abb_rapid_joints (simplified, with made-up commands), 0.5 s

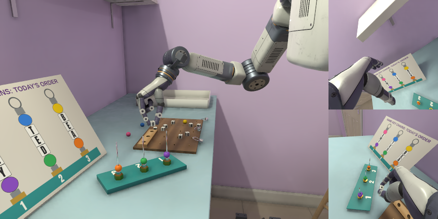R joints 15 40 -25 113 57 -66 12, 474 -148 131, -16 30 -94, 88 48 0, 1, tips 15 35 124, 16 59 125, 7 44 63, -10 42 57, -21 41 51. L joints 101 10 -71 76 62 -97 61, 625 -19 495, 0 0 -100, -100 0 0, 96, tips 15 12 123, 21 -106 124, 4 -106 125, -13 -107 122, -28 -104 102. Torso joints 790. Camera 281 565 364, 21 -94 -26, -98 -21 -2
T_ROB_R: MoveAbsJ [14.7,39.5,-24.8,113.3,56.6,-66.1,12.0], v10, fine, tool0;
T_ROB_R: g_MoveTo 1.4;
T_ROB_R: Set_thumb [15.3,35.0,123.9];
T_ROB_R: Set_index [16.0,58.9,125.4];
T_ROB_R: Set_middle [6.5,44.1,63.0];
T_ROB_R: Set_ring [-10.2,41.6,56.9];
T_ROB_R: Set_little [-21.5,40.9,51.4];
T_ROB_L: MoveAbsJ [101.5,10.0,-71.0,76.5,62.1,-96.8,60.6], v10, fine, tool0;
T_ROB_L: g_MoveTo 96.0;
T_ROB_L: Set_thumb [15.1,12.0,123.1];
T_ROB_L: Set_index [21.1,-105.7,124.2];
T_ROB_L: Set_middle [4.0,-106.2,125.3];
T_ROB_L: Set_ring [-12.5,-106.9,121.5];
T_ROB_L: Set_little [-28.1,-104.4,102.2];
Set_torso [790.2];

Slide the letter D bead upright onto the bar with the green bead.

T_ROB_R: MoveAbsJ [26.1,29.3,-34.9,108.1,57.5,-72.2,7.4], v200, fine, tool0;
T_ROB_R: g_MoveTo 0.2;
T_ROB_R: Set_thumb [16.2,47.3,120.1];
T_ROB_R: Set_index [17.9,47.1,121.4];
T_ROB_R: Set_middle [6.5,45.1,62.2];
T_ROB_R: Set_ring [-10.1,42.5,56.0];
T_ROB_R: Set_little [-21.5,41.9,50.5];
T_ROB_L: MoveAbsJ [101.5,9.9,-71.0,76.6,62.1,-96.8,60.7], v10, fine, tool0;
